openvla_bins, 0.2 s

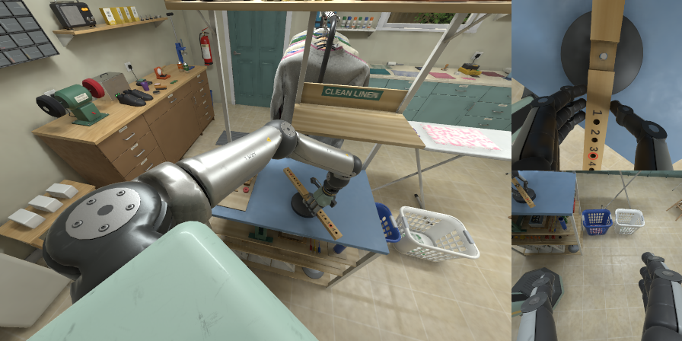R 596 497 118, 22 5 97, 97 7 -23, 126, tips 0 -75 145, 23 74 147, 0 74 147, -23 74 147. L 287 177 800, -5 64 76, 92 -27 29, 33, tips 0 28 144, 23 -23 147, 0 -23 147, -23 -23 146. Base. Head 42 46. Camera 1614, 0 -70 -72

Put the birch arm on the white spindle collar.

128 128 128 128 128 128 255 128 128 128 128 128 128 128 128 128 128 128 128 128 128 128 128 128 128 82 128 130 128 128 127 128 128 127 128 128 127 128 128 128 128 128 128
